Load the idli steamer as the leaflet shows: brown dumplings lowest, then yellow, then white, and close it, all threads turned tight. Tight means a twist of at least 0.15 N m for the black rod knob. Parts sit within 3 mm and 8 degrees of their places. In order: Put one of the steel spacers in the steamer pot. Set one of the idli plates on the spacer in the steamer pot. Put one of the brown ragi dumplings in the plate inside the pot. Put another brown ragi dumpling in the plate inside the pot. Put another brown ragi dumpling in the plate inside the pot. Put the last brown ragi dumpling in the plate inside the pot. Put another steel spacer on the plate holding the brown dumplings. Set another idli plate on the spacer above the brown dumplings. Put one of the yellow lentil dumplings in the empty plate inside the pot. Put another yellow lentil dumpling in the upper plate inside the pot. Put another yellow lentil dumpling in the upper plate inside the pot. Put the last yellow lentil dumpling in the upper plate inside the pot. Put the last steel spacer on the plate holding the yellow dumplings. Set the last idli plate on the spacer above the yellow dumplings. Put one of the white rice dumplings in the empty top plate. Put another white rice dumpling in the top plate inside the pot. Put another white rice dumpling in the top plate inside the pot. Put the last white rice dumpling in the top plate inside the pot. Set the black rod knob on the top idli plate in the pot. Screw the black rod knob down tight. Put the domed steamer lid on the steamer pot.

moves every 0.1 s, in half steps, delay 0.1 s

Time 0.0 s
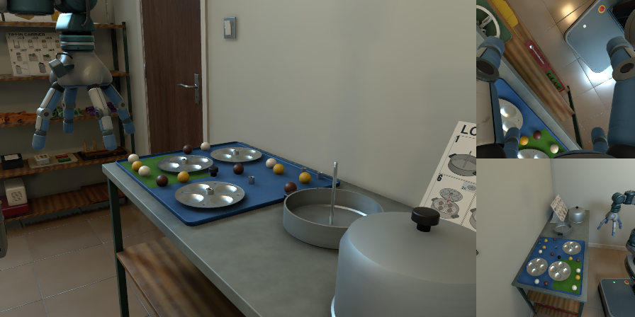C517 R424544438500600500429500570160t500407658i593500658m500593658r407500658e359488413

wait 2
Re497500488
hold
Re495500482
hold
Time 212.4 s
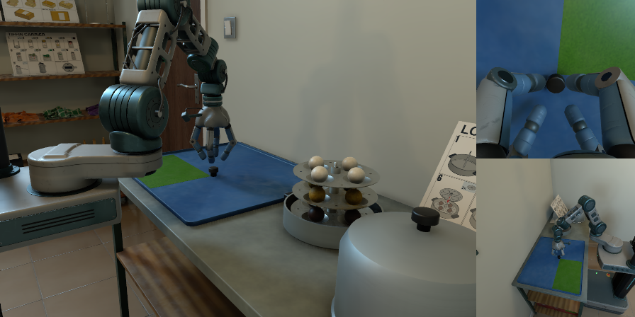C517 R479587544500600500511500599044t500469658i531500657m500531658r469500657e456479490

R500544500e511522515
R500536498e509518509
R500526498
R500514500
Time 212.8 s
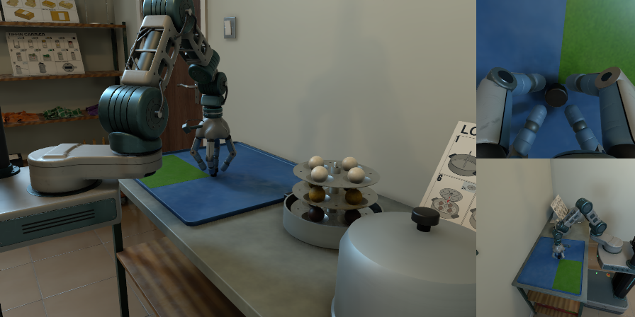C517 R479596544500600499511501599044t500469658i531500657m500531658r469500657e458483494

hold
hold
hold
hold
Rt500506500i496500500m500495500r505500500
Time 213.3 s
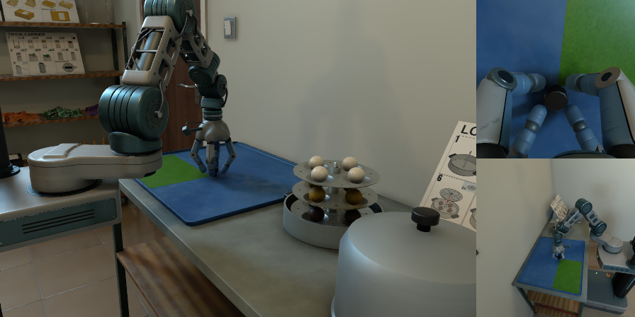C517 R479597544500600500511500599044t500469658i531500657m500531658r469500657e458484494

hold
Rt500506500i496500500m500495500
Rt500506500i496500500m500495500r505500500
Rt500506500i496500500m500495500r505500500
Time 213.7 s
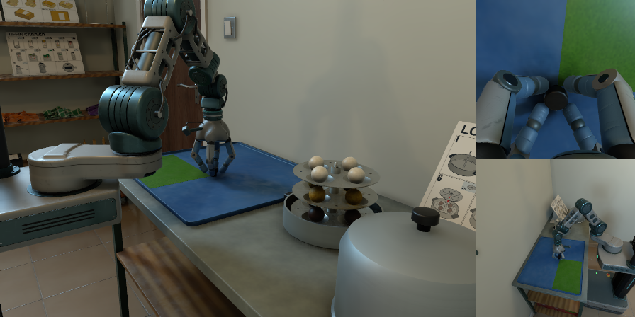C517 R479597544500600500511500599033t500475658i528500657m500527658r473500657e458484494

Rt500506500i496500500m500495500
Rt500501499i496500500m500499499r505500500
Rt500500499i496500500m500500499r500500499
Rt500505498i497500499m500494498r504500499
Rt500511496i490500495m500486495r511500495
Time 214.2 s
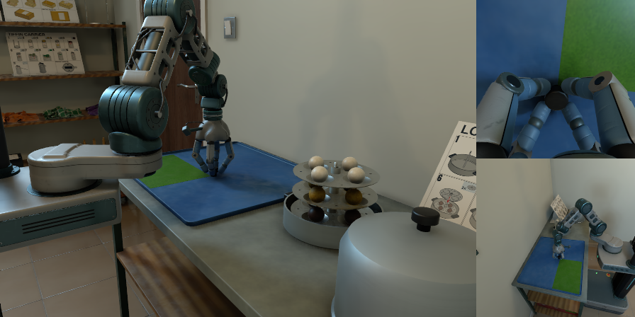C517 R479597544500600500511500599029t500478658i524500658m500525658r477500658e458484494

Rt500515494i483500491m500479491r519500491
Rt500512495i486500493m500483492r515500493
hold
Rm500483492r515500493
R504490496
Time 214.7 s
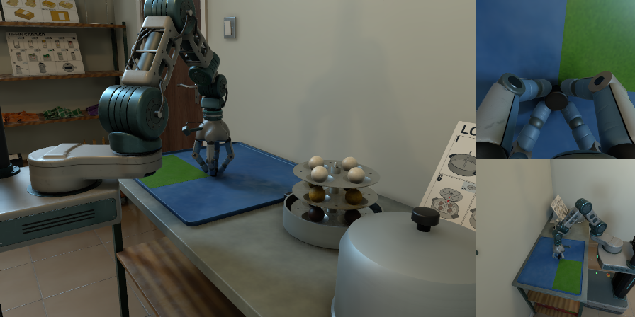C517 R479597544500600500511500599025t500480658i522500657m500524658r478500657e458484494

R513472485
R530456464t500512494i486500493m500482491r516500492
R548450443502498500500t500513494i485500493m500481491
R562452430r517500492
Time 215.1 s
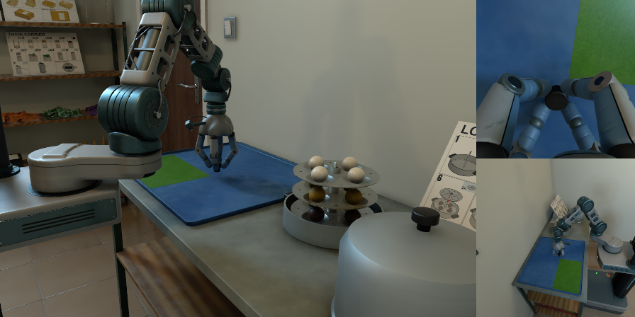C517 R484590539500600500511500599025t500480658i522500657m500524658r478500657e458481489

R567454423t500514493i483500491m500479489r519500490
R567454421500500498500t500515492i481500490m500477488r521500489
R567456419t500515493
R569458419500500498500m500477489
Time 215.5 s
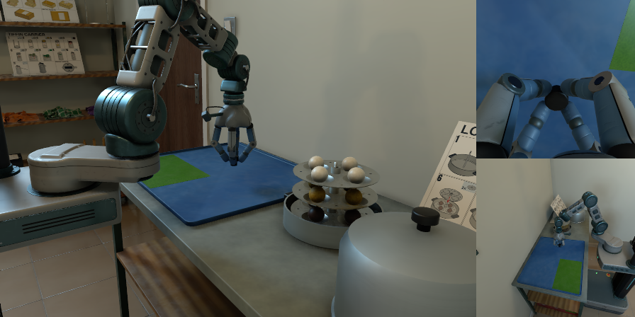C517 R497580523501600501510499600025t500480657i522500657m500523658r478500657e460477475

R569458419500498498500
R569458419
R569458419
R569460419498500498500
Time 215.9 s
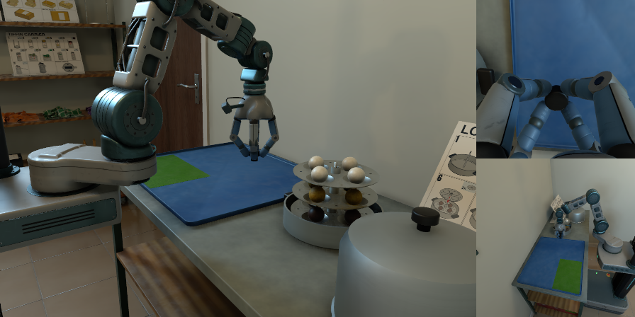C517 R512571506502600502509498600025t500480657i522500657m500523658r478500657e461475464

R569460421
R569458421500498496500
R569458419
R569460419
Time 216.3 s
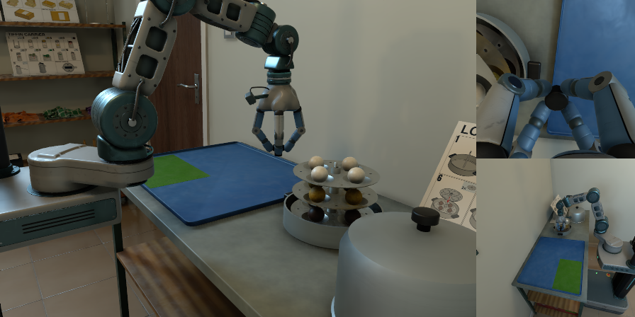C517 R527563489504600502508498600025t500480657i522500657m500523658r478500657e464476456

R569462419498500498500
R571466419e534518474
R571468419498500496500
R565478424
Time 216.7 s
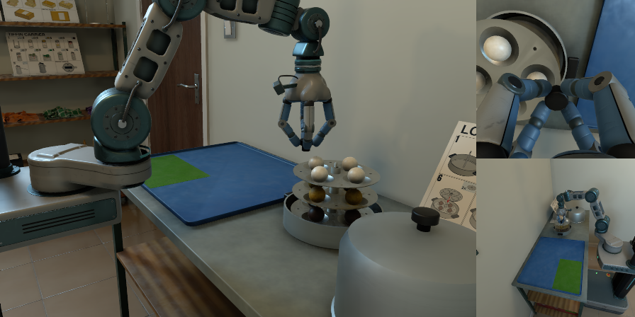C517 R542555472504600501507499600025t500480657i522500657m500523658r478500657e470478451

R558488434500498496500
R545502451
R528516466
R515518483
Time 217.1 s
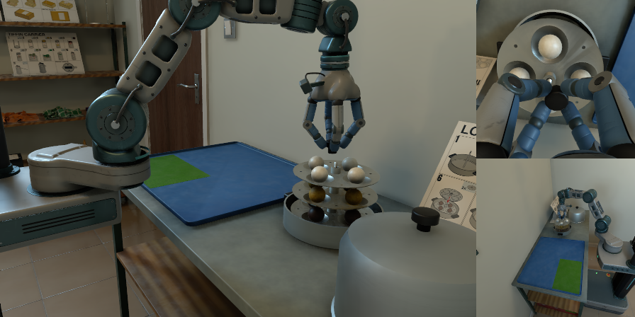C517 R553553459506600501506499600025t500480657i522500657m500523658r478500657e477482447

hold
hold
hold
hold
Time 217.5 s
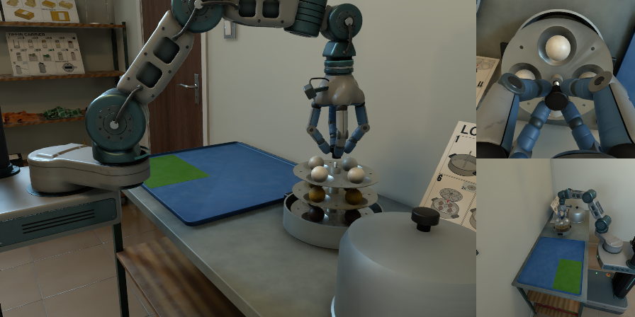C517 R554555457506600501506499600025t500480657i522500657m500523658r478500657e479484446

hold
R500504500498500502500
R502508500498500506500
R504510502499500508500
R502512500499500508500
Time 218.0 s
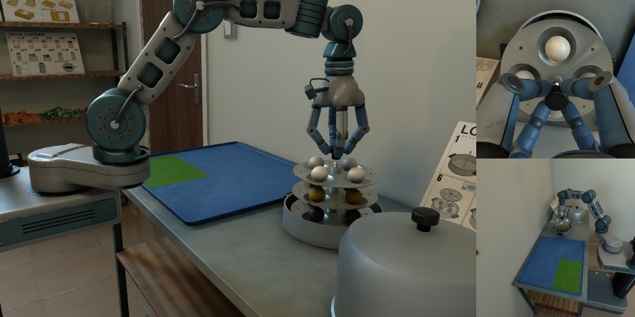C517 R554556457504600500506500600025t500480657i522500657m500523658r478500657e480484447

R500512498500500506500
R502510498500500504500
R500512500
R500512502
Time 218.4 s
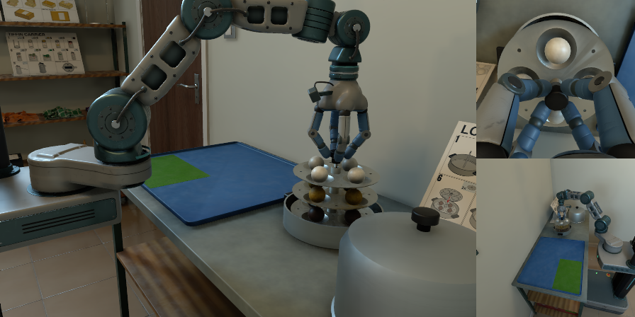C517 R554558457500600500507500600025t500480657i522500657m500523658r478500657e483487447

R500510502
R500508502
R500500500
hold
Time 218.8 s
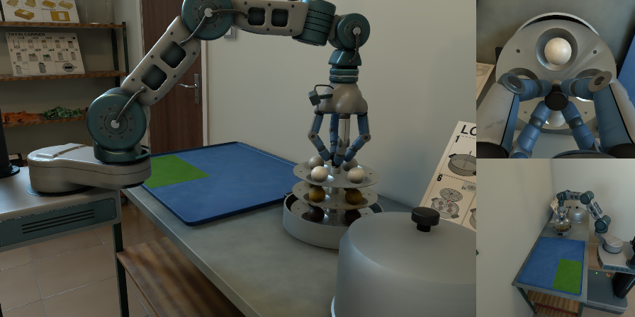C517 R554559457500600500507500600025t500480658i522500657m500523658r478500657e484487447

hold
hold
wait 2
R500500502500544500500
R498500502500588500500
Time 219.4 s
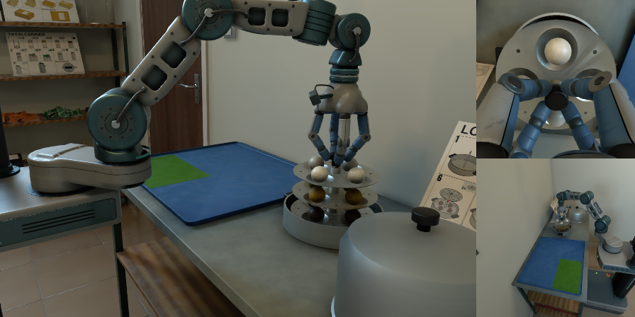C517 R554559457500600500506500600025t500480658i522500657m500523658r478500657e484487447

R498500502500606500500
R498500502500608500500
R498500502500608500500
R500500502500608500500
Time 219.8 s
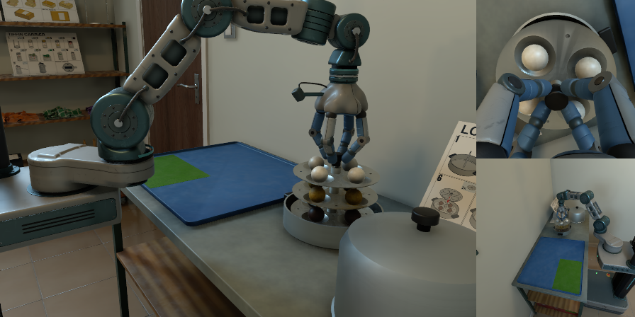C517 R554559457500600500569500572025t500480658i522500657m500523658r478500657e483485449

R500500504500608502500
R500500504500608502500
R500500504500608500500
R500500504500608500500e498498504
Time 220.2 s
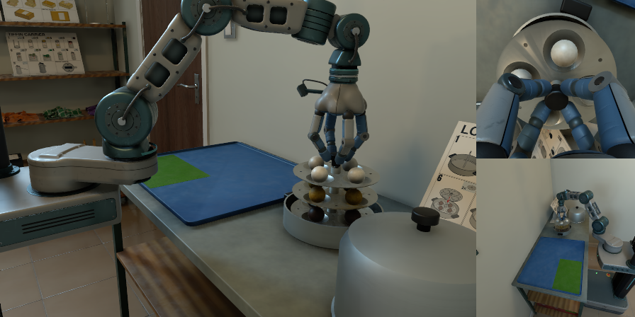C517 R554559458499600500600501502025t500480658i522500657m500523658r478500657e483485452

R500500504500606500500t500514493m499477488
R502500502500606500500
R502500502500608500500
R502500502500608500500
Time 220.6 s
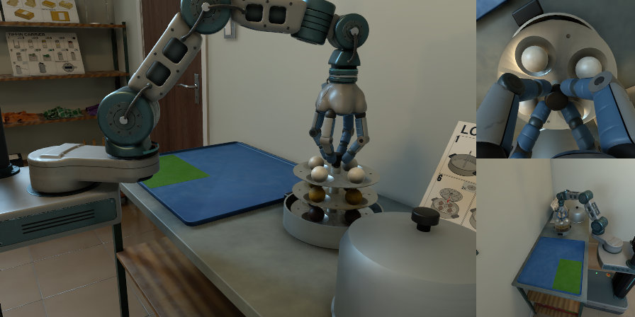C517 R554559458500600500572500431025t500480657i522500657m500523658r478500657e483484453

R502500502500608500500
R502500502500608498500t500514494m499477488
R502500502500608498500m499477488
R502502502500608500500m499477488
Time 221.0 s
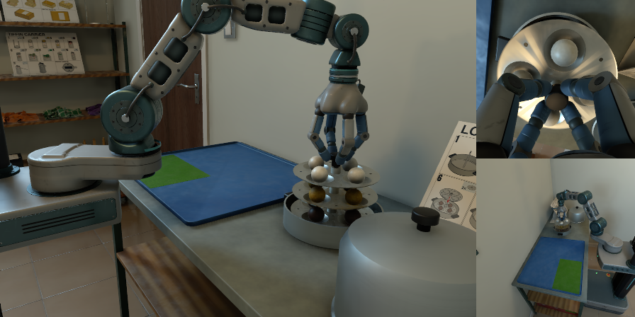C517 R554559458500600500502500400025t500480657i522500657m500523658r478500657e483484456

R502502502500608500500m499477488
R502502502500606500500m499477488
R502502500500606500500m499477488
R502502500500600500500m499477488e500502506
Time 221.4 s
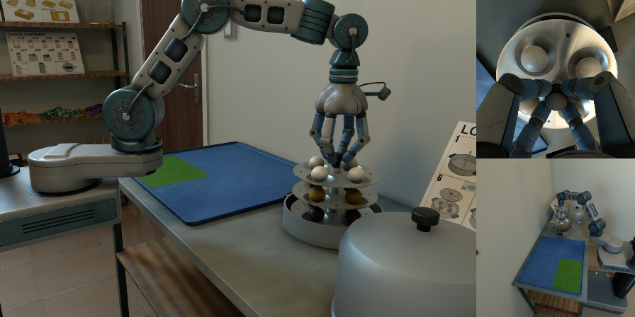C517 R555560458500600500431500428025t500480658i522500657m500523658r478500657e483484459

R502500500500564500500m499477488
R500500502500524500500m499477488
Rm499477488
Rm499477488
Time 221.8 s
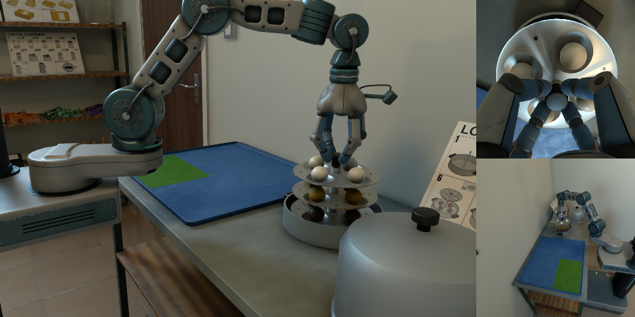C517 R555560458500600500405500468025t500480658i522500657m500523658r478500657e483485460

Rm499477488
Rt500507497i490500495m499488495r511500495
R500502502500500500500t500499500i499500500m500499500r499500500
Rt500498500i502500500m500502500r498500500
Rt500496500i504500500m500504500r496500500
Rt500492500i507500500m500506500r493500500
Rt500492499i508500500m500506499
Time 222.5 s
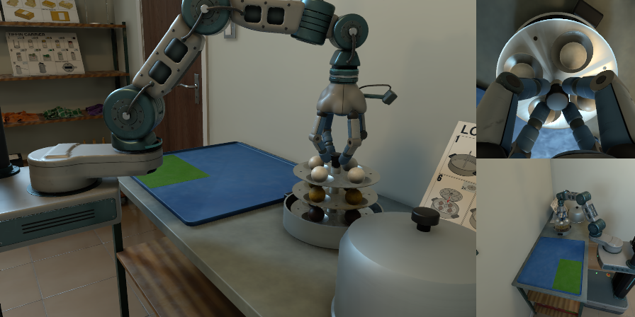C517 R555560458500600500405500469031t500476658i526500657m500527658r475500657e483484460

Rt500495499i505500500m500503499r497500500
Rt500499499i500500501m500500499
R500498498500476500500t500501500i498500500
R500498498500434500500
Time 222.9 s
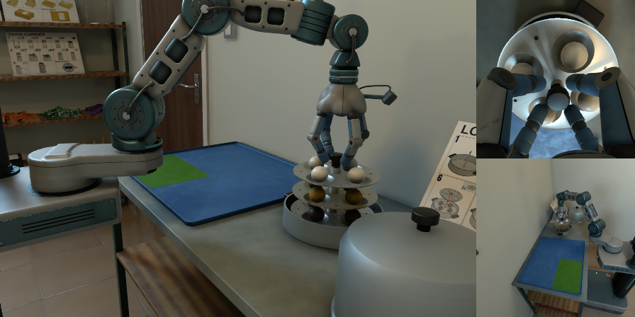C517 R555560458500600500406500467041t500470657i531500657m500530657r471500657e483485460

R500500500500402500500m500499500
R500500498500392500500
R500500500500392500500
R500500498500392500500
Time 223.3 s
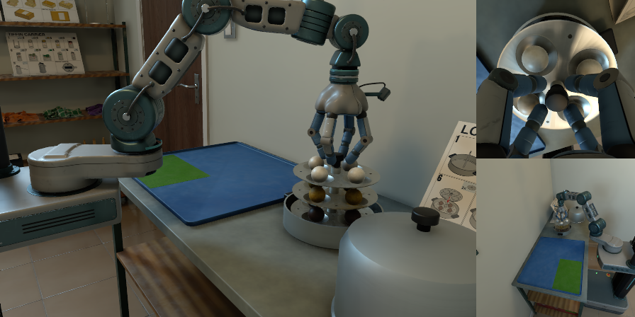C517 R555560458500600500448500414039t500471657i529500657m500529657r471500657e483484459

R500500500500390500500
R500500500502390500500
R500500500502390500500e501502478
R502500498500392500500
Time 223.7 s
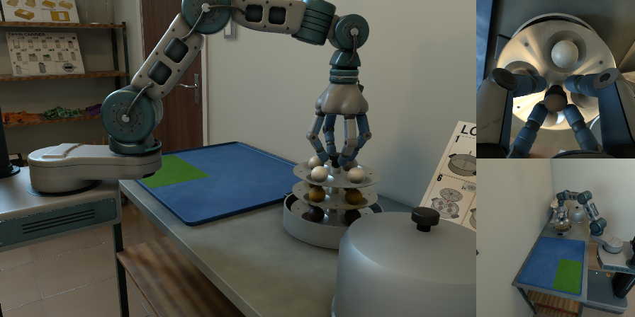C517 R555560458500600500525500403039t500471657i529500657m500529657r471500657e483484456

R500500498500392500500
R500500500500392500500
R500500500500390500500
R500500500500390500500
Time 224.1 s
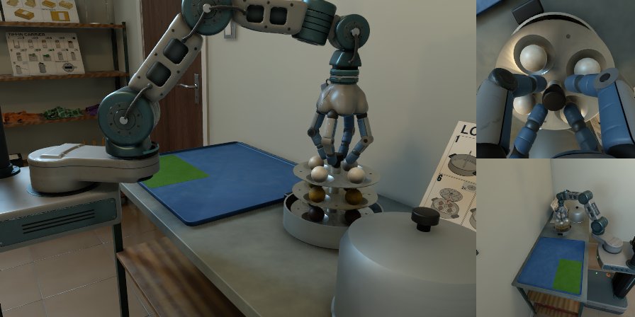C517 R555560458500600500587500450039t500471657i529500657m500529657r471500657e483485453

R500500500500392502500
R500500500500392502500
R500500500500390500500
R500500500500390500500
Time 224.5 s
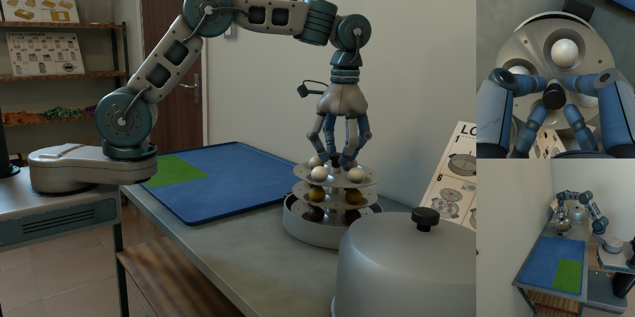C517 R555560458499600500596501527039t500471657i529500657m500529657r471500657e484486451

R500498500500392500500
R500500500500392500500e501508484
R500500498500392500500
R498500498500390500500
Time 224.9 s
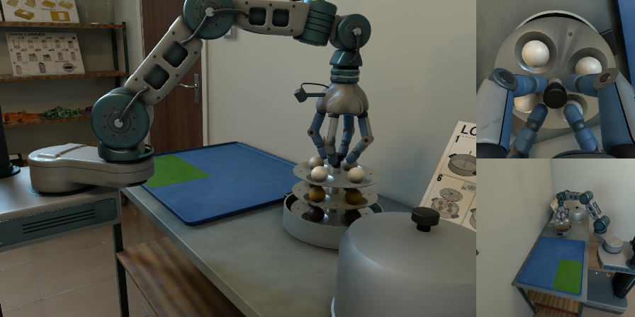C517 R555560458500600500548501588039t500471657i529500657m500529657r471500657e484487449

R500500502500390500500
R500500502500392500500
R500500500500392500500
R500500498500390500500
